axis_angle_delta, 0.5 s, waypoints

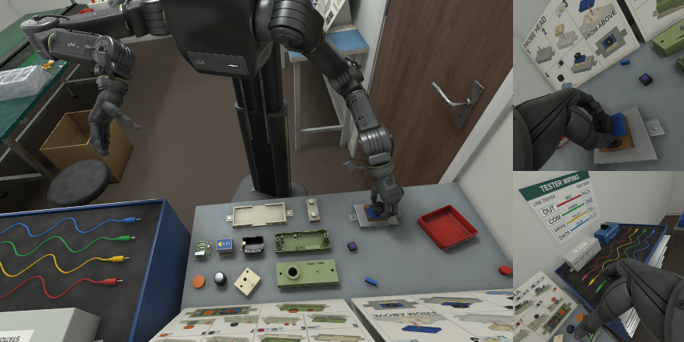R 480 -64 1190, 39 71 -58, 75 -61 -24, 81, tips 13 -10 103, 18 89 104, 3 90 105, -11 90 102, -24 88 86. L 249 533 863, 0 0 -100, -69 -72 0, 32, tips 13 -16 105, 20 -61 105, 5 -61 106, -8 -34 55, -18 -33 49. Base. Camera 745 453 1563, -55 -35 -76, -40 91 -13

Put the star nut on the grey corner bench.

right position: 0.0 0.0 -0.1; rotation: 0.31 -0.92 0.23 0.1
left position: 0.5 0.2 3.5; rotation: -0.72 0.19 -0.67 0.3; gripper: 1.7; thumb: 0.2 -2.2 -0.6; index: -0.1 1.2 -0.3; middle: -0.1 1.2 -0.4; ring: 0.0 0.0 -0.3; little: 0.1 0.0 -0.3
base: 0.0 0.0 0.0
